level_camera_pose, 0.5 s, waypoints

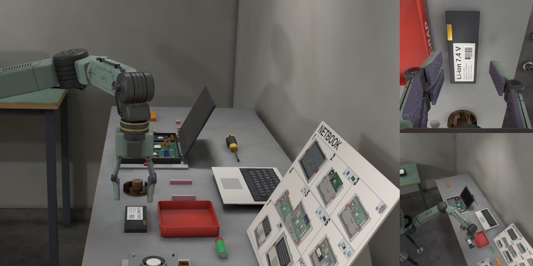R -131 522 1305, 0 100 0, -100 0 -10, 62. Base. Camera 592, 1 28 96, 100 -4 0
R467630576500600500400500490062 B500500500

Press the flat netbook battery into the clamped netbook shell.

R469634576500600500400500491062
